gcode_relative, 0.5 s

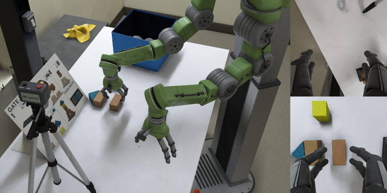R 512 -199 73, -12 -17 -98, -81 58 0, 58, tips 18 -37 147, 18 37 147, -18 37 147, -18 -37 147. L 479 313 250, 0 0 -100, 54 -84 0, 126, tips 18 74 147, 18 -74 147, -18 -74 147, -18 74 147. Base. Camera 786 1124 1297, -23 -70 -67, -95 30 1

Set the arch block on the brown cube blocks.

T1 G91 G1 X-0.6 Y-0.3 Z-32.3 A0.2 B0.1 C0.2 S41.1
T1 M100 (thumb) 0.0 8.2 0.1
T1 M100 (index) 0.0 -7.3 0.1
T1 M100 (middle) 0.0 -7.3 0.1
T1 M100 (ring) 0.0 7.7 0.1
